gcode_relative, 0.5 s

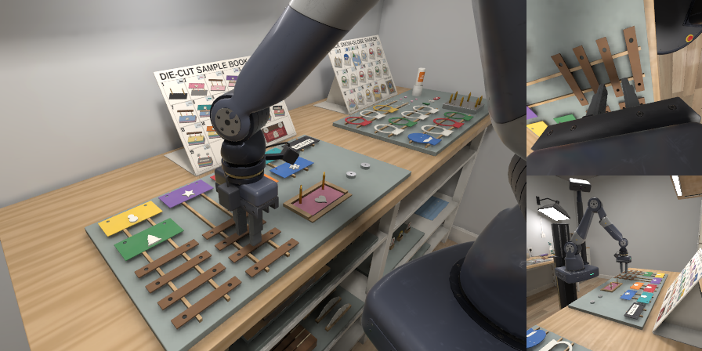R 352 273 62, 0 0 -100, -93 -36 0, 29. Base. Camera -64 402 428, 81 -31 -50, -37 -93 -2

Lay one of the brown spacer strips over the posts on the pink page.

G91 G1 X-1.9 Y2.7 Z-0.6
